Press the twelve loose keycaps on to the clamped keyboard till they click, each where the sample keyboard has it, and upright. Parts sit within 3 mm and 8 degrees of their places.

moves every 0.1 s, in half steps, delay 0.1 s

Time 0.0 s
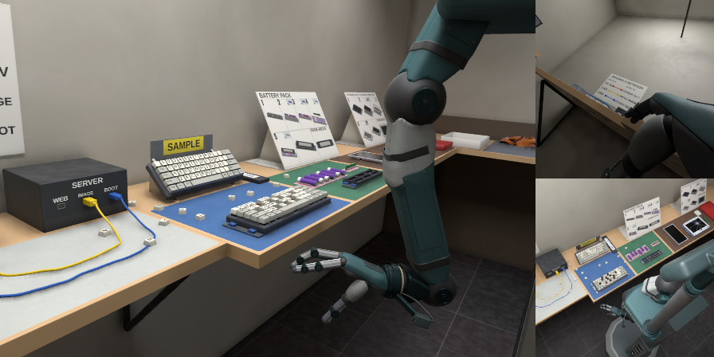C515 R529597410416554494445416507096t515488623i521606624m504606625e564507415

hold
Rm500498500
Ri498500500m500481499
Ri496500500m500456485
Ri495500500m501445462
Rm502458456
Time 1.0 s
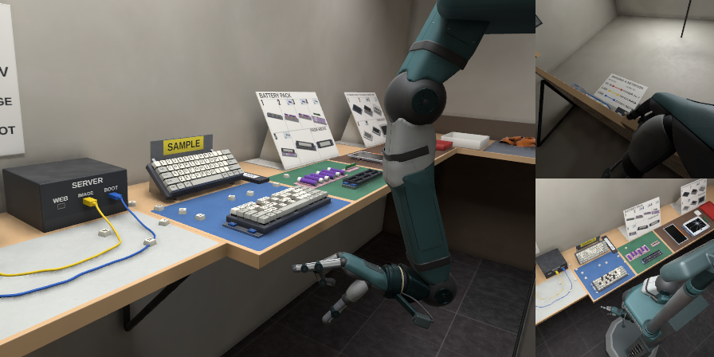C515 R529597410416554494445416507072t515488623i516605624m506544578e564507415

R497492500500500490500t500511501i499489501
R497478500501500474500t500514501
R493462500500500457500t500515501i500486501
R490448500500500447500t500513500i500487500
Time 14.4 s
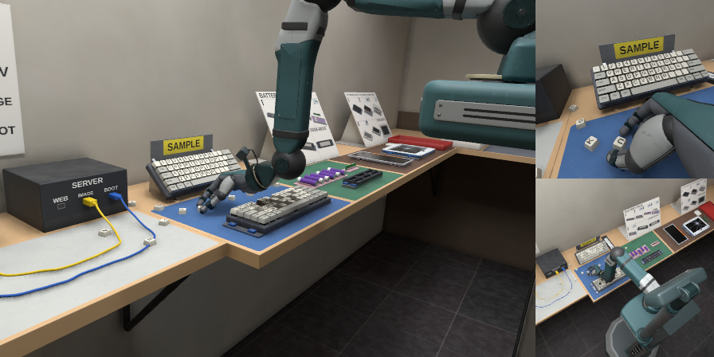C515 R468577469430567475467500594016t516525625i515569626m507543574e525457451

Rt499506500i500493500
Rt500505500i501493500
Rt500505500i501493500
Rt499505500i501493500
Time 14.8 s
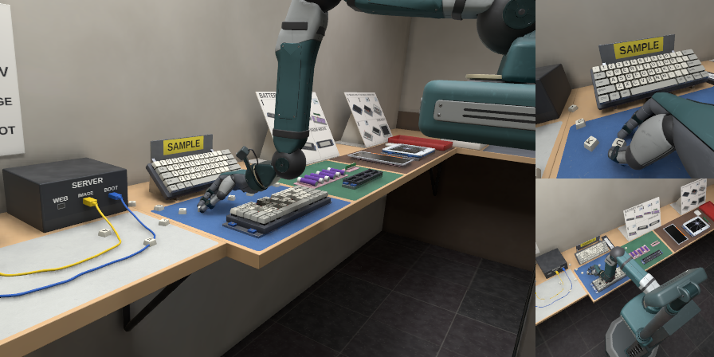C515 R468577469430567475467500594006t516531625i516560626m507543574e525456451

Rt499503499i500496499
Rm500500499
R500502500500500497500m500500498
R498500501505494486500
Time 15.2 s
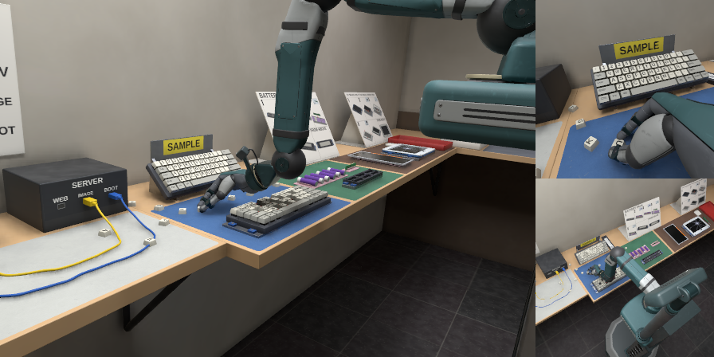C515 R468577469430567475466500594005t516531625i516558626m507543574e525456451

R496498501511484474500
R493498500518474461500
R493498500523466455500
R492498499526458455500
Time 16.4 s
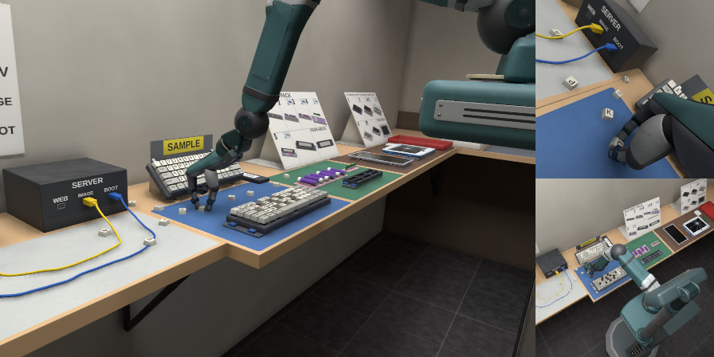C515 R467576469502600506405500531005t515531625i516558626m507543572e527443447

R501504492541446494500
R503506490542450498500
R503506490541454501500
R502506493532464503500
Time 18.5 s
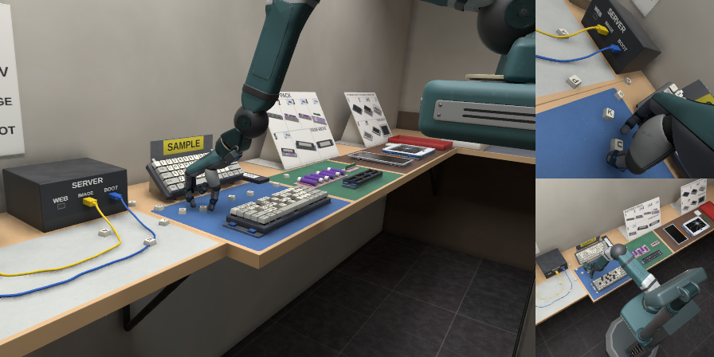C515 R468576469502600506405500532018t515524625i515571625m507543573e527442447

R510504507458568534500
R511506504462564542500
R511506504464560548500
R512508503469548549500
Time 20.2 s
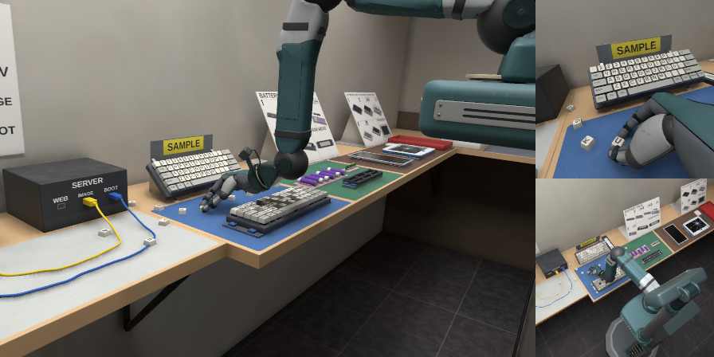C515 R470577469430567476467500595006t516531625i515562626m506543574e526456452

Rt499502499i500497499m500500499
hold
R498502501500498497500m500500498
R498500501505494486500
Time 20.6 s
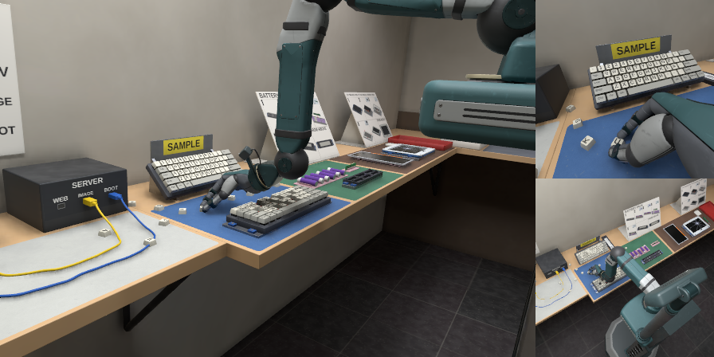C515 R470577469430567476467500595005t516532625i515560626m506543574e526456452

R496498501511486474500
R493498500518476464500
R492498499521468459500
R492498499524460456500
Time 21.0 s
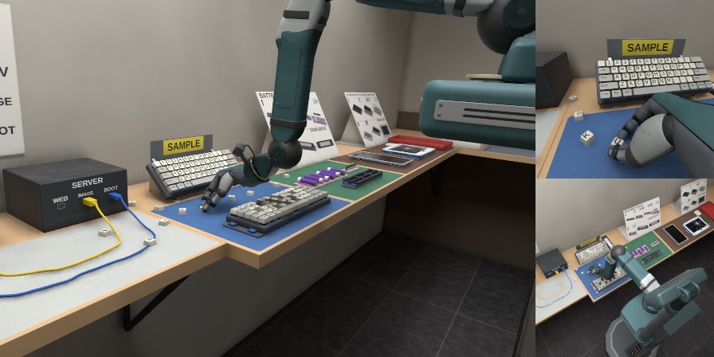C515 R470577469445579475458499591005t517532625i516559626m506544573e527450451

R492498499527456459500
R493500498528454464500
R495500496528450468500
R494500495531448474500
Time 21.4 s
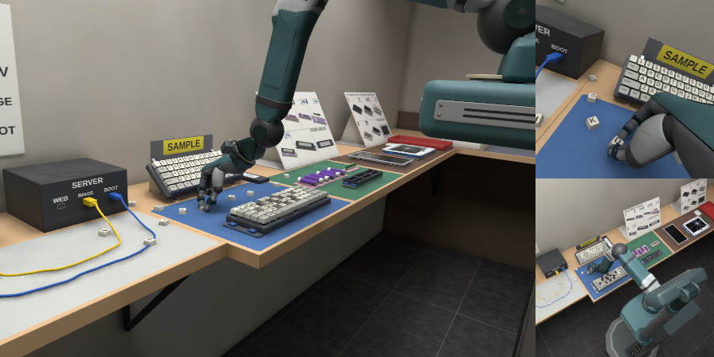C515 R469577469474594479435500576005t517532625i516560626m506544573e528444449

R494502495531448478500
R495502494534448482500
R497502492533446484500
R497502492536446488500
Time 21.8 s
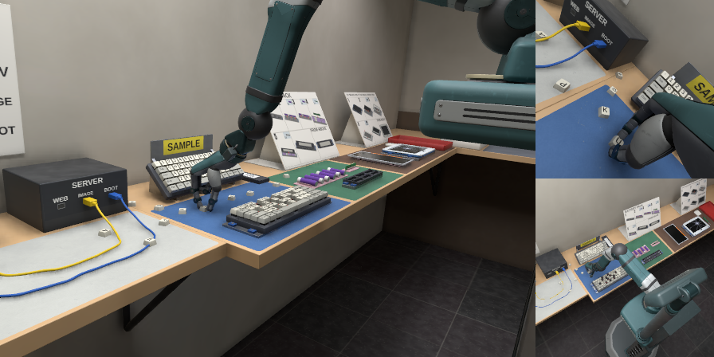C515 R469576469499600500409500541005t516532625i515560626m506544573e528442447

R498504491537448492500
R501504492538450496500
R501506492537454499500
R502506493530466500500
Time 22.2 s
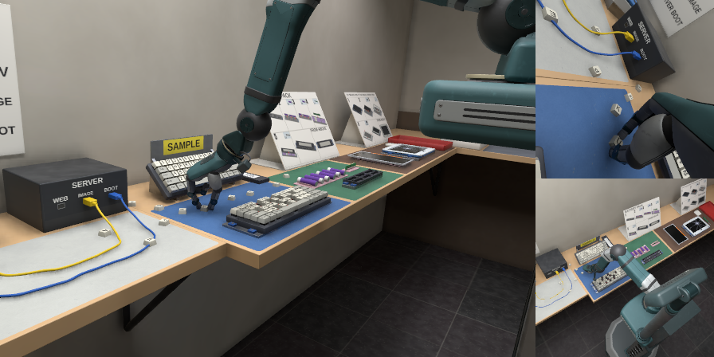C515 R469576469501596527400500504005t515532625i516560626m506543573e527442445

R505502496521478501500
R517480499508494501500
R536458505496508501500
R565448513487522500500
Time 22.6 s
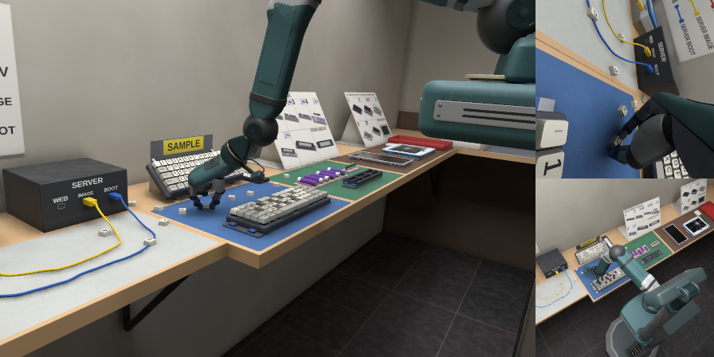C515 R470575469495591542401500486005t515532625i516560626m506543573e527442444

R591450516482532499500
R606458520477538500500
R615462522477544503500
R614470524478546504500
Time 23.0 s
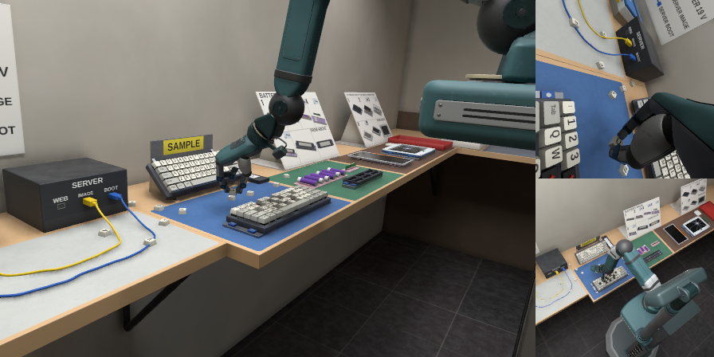C515 R488565471502595530400500507005t515532625i516560626m506543573e535428447

R607478524478546504500
R583498520482536503500
R555514513490524503500
R529514508496514501500
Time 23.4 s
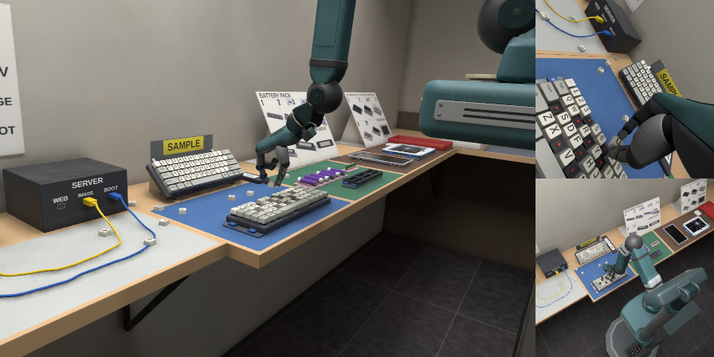C515 R510560474506599514407500538005t515532625i516560626m506543573e544421453

hold
R504500502
hold
hold
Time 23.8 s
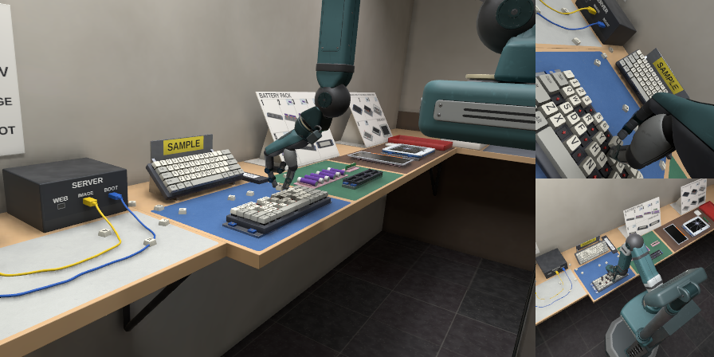C515 R513562475506599512410500543005t515532625i516560626m506543573e545422455

hold
R501508504492512503500
R499516506486524508500
R499522506488520507500
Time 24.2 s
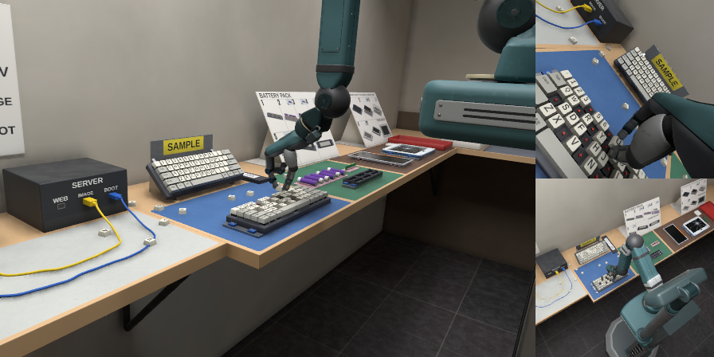C515 R514563475505600508412500548005t515532625i516560626m506543573e545422455

R500526503494512505500
R500518500
R500506500
hold
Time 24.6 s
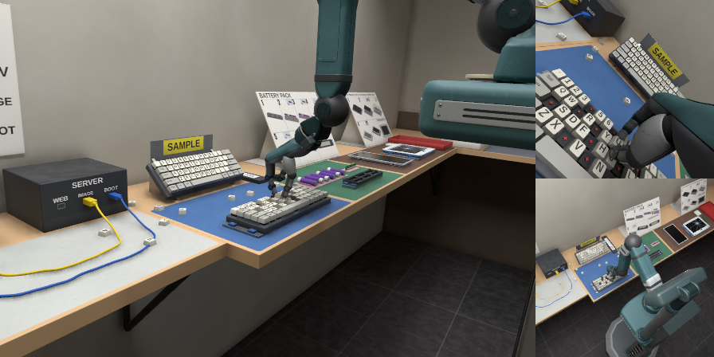C515 R513567475502600503417500555005t515532625i516560626m506543573e543427458

hold
Rt501502500i500499500m500500499
Rt500501500
Rt500499500i500501500m500500501
Rt500496500i500503500m500500501
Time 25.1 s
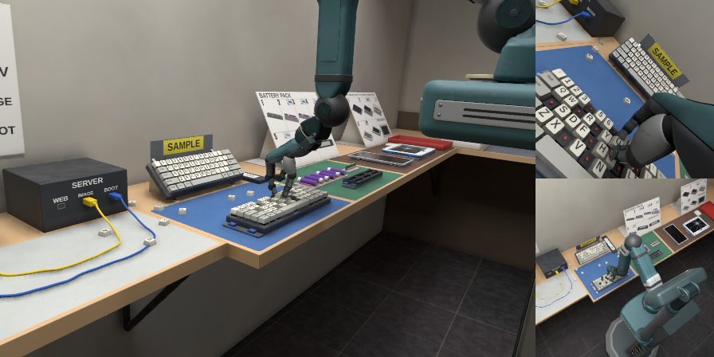C515 R513567475502600503416500555005t515532625i515560626m506544572e543427458

Rt500495500i500504500
hold
hold
Rt500498500
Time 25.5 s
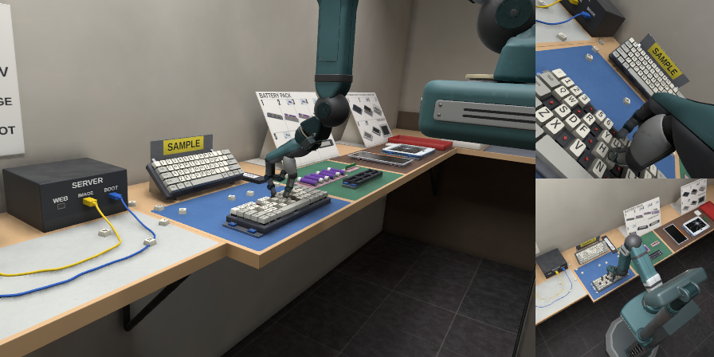C515 R513567475502600503416500555010t515528625i516563626m506544573e543427458

hold
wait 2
R500496500
R500492500
R500492500t500501500i499501500
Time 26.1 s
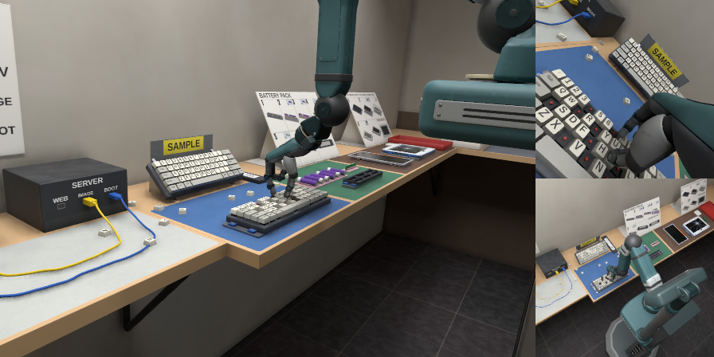C515 R513567475502600503416500555012t515527625i516564626m506544573e543426458

Rt500502500m500500501
hold
hold
R492496506506502508500
R487492510511502517500
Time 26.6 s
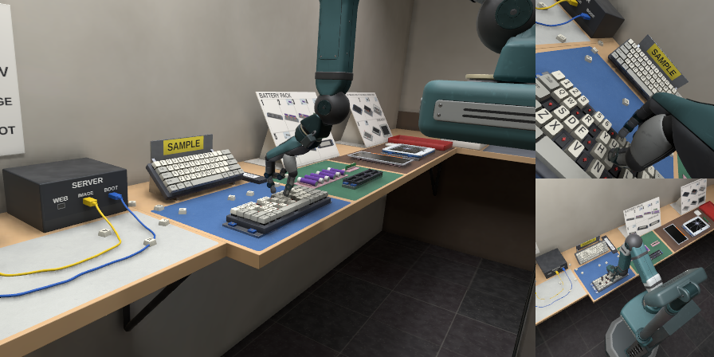C515 R513566475502600503416500555011t515528625i515565626m506544574e543426457

R486496508511500517500
R491502504509500511500
R495510504
R498516501501500502500
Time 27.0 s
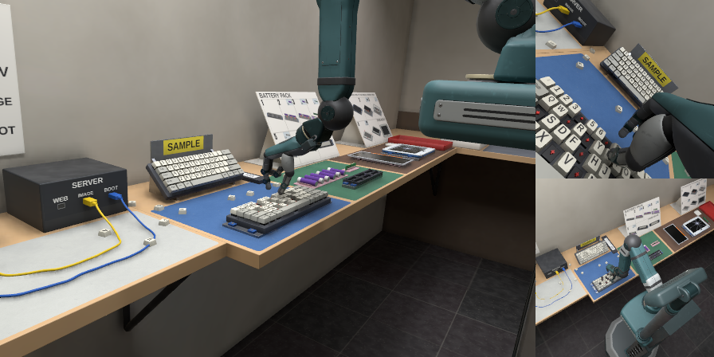C515 R510565477492599510418487555011t515529625i515565626m506544574e542428458

R500518500
R500520500
R498520501
R497516502
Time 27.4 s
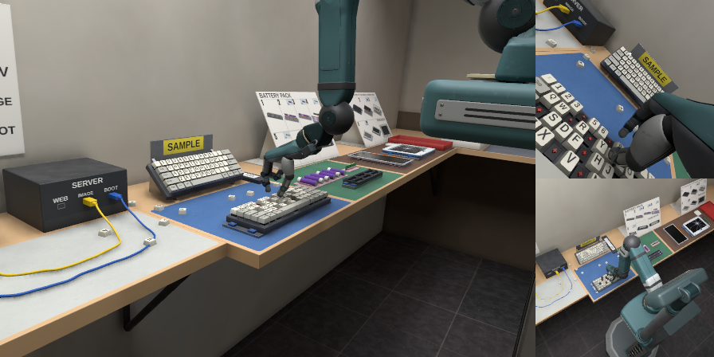C515 R510567477491599511418486555009t515530624i515565626m506544574e541431459

R498498504
R498482504t501498501
R500480503
R502488499
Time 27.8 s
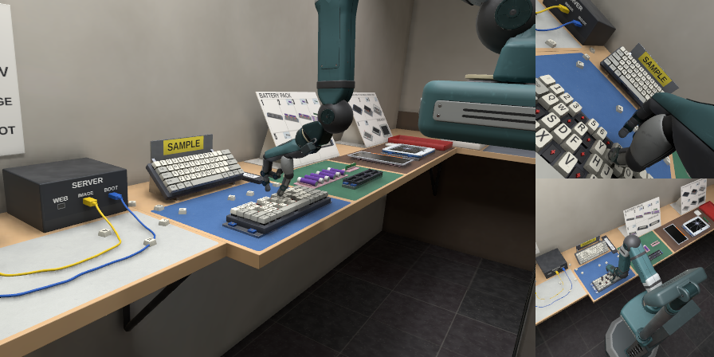C515 R510566478491599510418487555011t515529625i515565626m506544574e542429458

hold
Rt500501500
R497498502t500497500i500504500
R484488509497494490500
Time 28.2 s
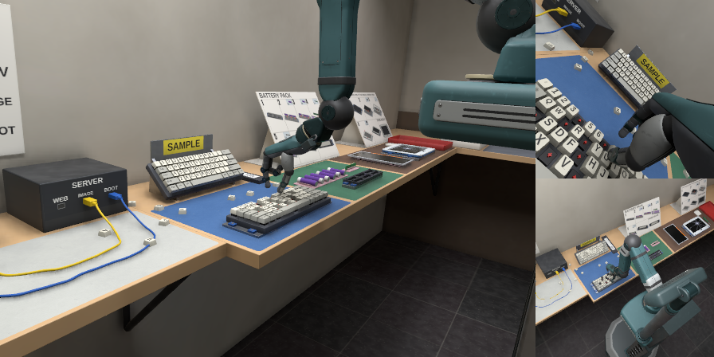C515 R510564478491599511418487555011t515528625i515565626m506544574e542428458

R466480518496486478500
R439488532506474475500
R417502543516464478500
R408518548522462483500
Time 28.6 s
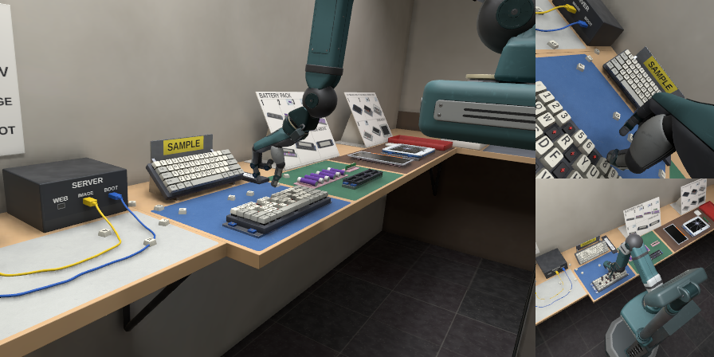C515 R503562481502599511411497546016t515525625i515568626m506544574e543424456

R413524544523464490500
R436528531519474495500
R459526519512484499500
R479516509506492501500i500500499
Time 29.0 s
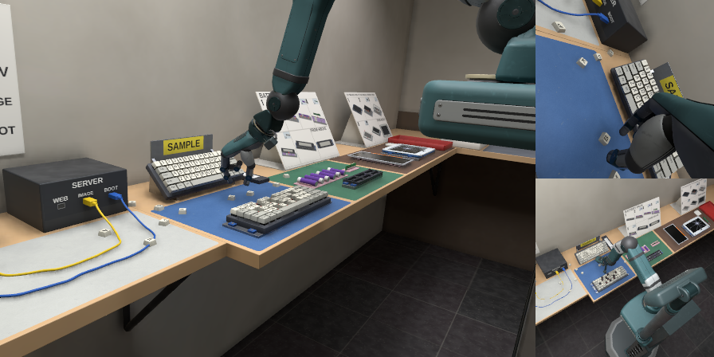C515 R486567491507596527402501522016t515525625i515568626m506544574e538433457

R494506502
hold
hold
R499518498
